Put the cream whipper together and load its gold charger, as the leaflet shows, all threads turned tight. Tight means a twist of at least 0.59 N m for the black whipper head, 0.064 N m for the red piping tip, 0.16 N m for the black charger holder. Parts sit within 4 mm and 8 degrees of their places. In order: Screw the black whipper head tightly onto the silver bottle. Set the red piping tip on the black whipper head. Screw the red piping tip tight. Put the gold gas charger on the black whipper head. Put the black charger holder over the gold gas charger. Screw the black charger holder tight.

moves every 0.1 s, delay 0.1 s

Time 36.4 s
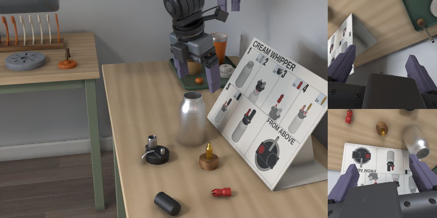C527 R521606496520595523434496575094e437525459 L555598624504599483554512583094e479526654

hold
B498496496
B493485486
B486471474
B479460464
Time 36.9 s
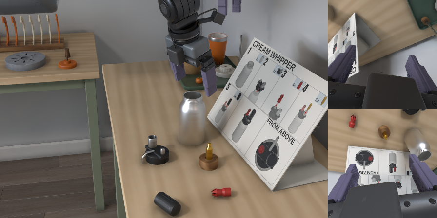C527 R515607485521595522437496578094e430525451 L555597611503599483557512581094e479526644

B475454458
B475453456
B478457460
B482466468
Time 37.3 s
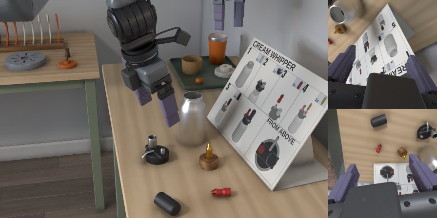C527 R491606449523595519448496585094e403525427 L547598568501599483567512573094e477526611

B489478480
B496492492
hold
hold
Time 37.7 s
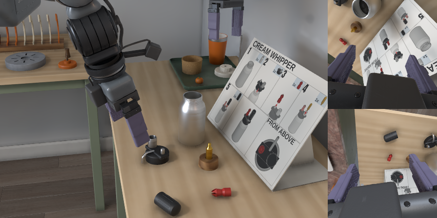C527 R484606440524595518451496587094e395525420 L544597557501599483570512570094e475526602

hold
hold
hold
R499502500 L499502501500498500500
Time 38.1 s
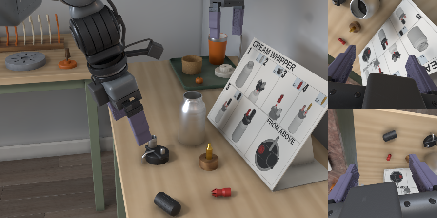C527 R484606440524595518451496587094e395525421 L544598558501599483570512570094e476526603

R493510501502501500500 L496507501498490500500e506497527
R486521504504502500500 L492513501494481500500e511502550
R481533512506502501500 L486520502490470500500e512514568
R478542517507501501500 L483524501487461501500
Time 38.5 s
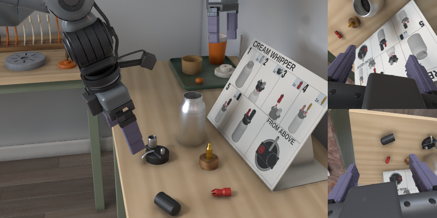C527 R479615442524594523453491588094e392525421 L541604558506597476547518586094e479529622

R481546527508498502500 L481526501484456502500
R486546538507495502500 L479530501481453504500
R492543547505491502500 L479531502478453507500
R496539552502487503500 L478532502475454509500
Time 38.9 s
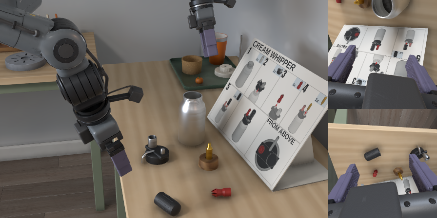C527 R473635458519592534447481582094e395537419 L532616559523589460482545588094e478548649

R502534553497483503500e525580503 L479531501474457511500
R507529553493479502500e535582513 L479531502473459513500
R512520545490479501500 L483526501475466512500
R513512532489481500500 L487519501480476510500
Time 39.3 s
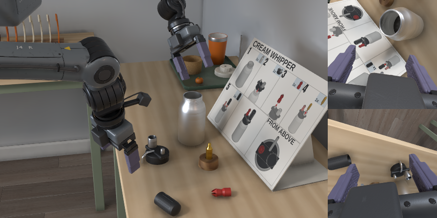C527 R475648480506595529426485566094e409570423 L523629559538575446431562538094e468569666

R514507524489483500500e542529522 L490515500483481508500
R515506522489484500500e545509519 L491515500485483507500
R517505524489483499500e550493519 L490516500484483509500
R520504527489482499500e555484523 L489517500480481511500
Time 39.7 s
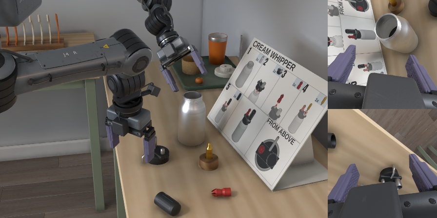C527 R482651491501599514411495545094e429575432 L519636560545566440417556501094e459580671

R523503531489481499500e557483530 L487520500476479512500
R523503537490480499500e556482536 L485524500473478514500
R521505547493479500500e555480544 L485527498468476517500
R517506550497481500500e548479546 L488527496468477518500
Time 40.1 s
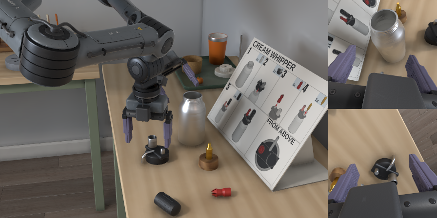C527 R492653508501600500401501516094e454567448 L513646559554551433416527453094e445595675

R510505542499487500500e534481537 L492521495475483514500
R505503527500492501500e519486522 L498513495484490508500
R502501512e508493510 L500506497493496503500
R500500503
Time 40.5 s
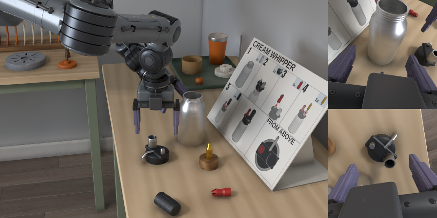C527 R495654521500600499400500502094e464561460 L511652558559541430424500435094e438603672

hold
L500500500500500500500
R500505499
R500518496501500500500e501499501
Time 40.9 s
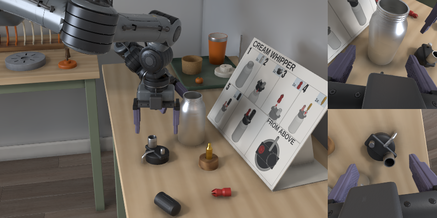C527 R495655521500600499400500502094e464562460 L511652558559541430424500435094e438603672

R500529495e500503501
R501535496501500499500
R500535499
R499527500
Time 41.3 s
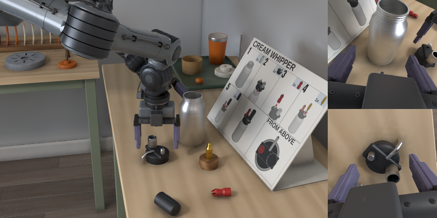C527 R495669519500600501400500502094e464566462 L511652558559541430424500435094e438603672

R500516500
hold
R500501500
R500500500500500500461
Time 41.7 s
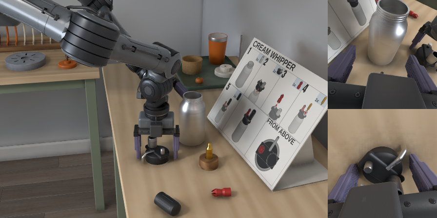C527 R495673519500600501400500502094e463568462 L511652558559541430424500435094e438603672

hold
hold
hold
hold
hold
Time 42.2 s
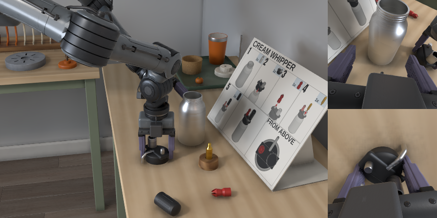C527 R495674519500600501400500502067e464568462 L511652558559541430424500435094e438603672

hold
hold
R500489500500498500500 L504504493
R501476501500495500500 L509510485
R505458503500485500500 L515513477
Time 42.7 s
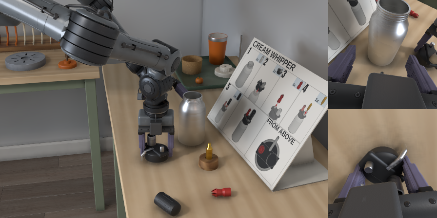C527 R495669520500600501400500499067e464566461 L513655555559541430424500435094e439605669

R509444507500473500500 L518515475
R514438513499466500500e513454510 L518513477
R518440518499462500500e515441520 L515511481
R525446525500461500500e516438534 L511508488500500500500
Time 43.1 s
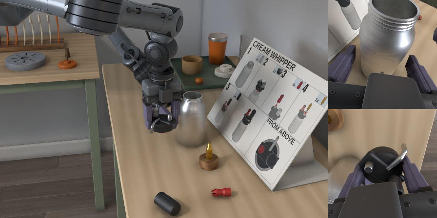C527 R500643525501600500412501452067e468546465 L520660545559541430424500435094e444609657

R530454529500462501500e513448539 L506505493500500500460
R528471528500469500500e510470537 L503502497500500500460
R523489524500477500500 L501501499500500500460
R520497522500480500500e507489534
